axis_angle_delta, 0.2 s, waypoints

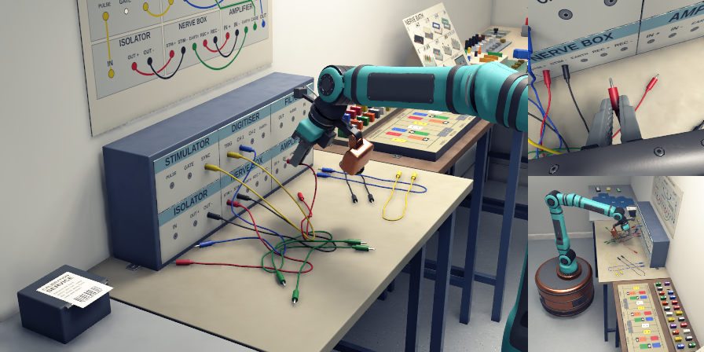R 676 -38 138, 49 10 -87, 20 -98 0, 10. Camera -421 1144 760, 66 -65 -38, -70 -71 -2

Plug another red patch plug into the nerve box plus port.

position: 1.7 1.2 -3.8; rotation: 0.15 0.17 -0.97 1.2; gripper: 0.0
